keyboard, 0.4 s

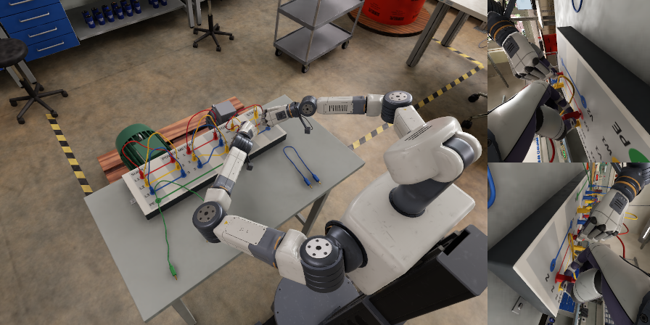R 113 977 949, -48 65 59, -80 -4 -60, 0, tips 13 37 123, 16 59 125, 7 45 62, -10 43 56, -22 42 51. L 3 976 867, -49 59 64, -81 -3 -59, 0, tips 13 -38 123, 16 -59 125, 7 -45 63, -11 -43 56, -22 -42 51. Base. Camera 1043, 2 81 59, 100 -2 0

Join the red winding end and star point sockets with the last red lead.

R> r2 s1 z5 thumb -6 -33 14 index -7 33 15 L> r3 z5 thumb -7 34 15 index -7 -35 16
